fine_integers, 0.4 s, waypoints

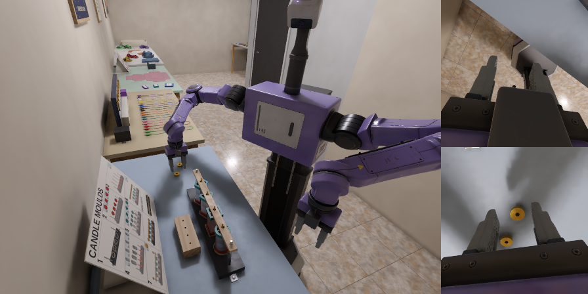R 357 -365 74, 1 1 -100, 94 -35 0, 50. L 399 279 188, 0 0 -100, -3 -100 0, 51. Base. Camera 872 341 718, -65 -55 -52, -66 75 3
35720,-36525,7446,-25773,-17809,-210,5008,39868,27891,18799,31382,-546,-21,5148,0,0,0

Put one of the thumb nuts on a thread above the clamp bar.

34720,-39158,4478,-25795,-17950,75,5008,39884,27952,18744,31387,-546,-28,5148,-14,0,2
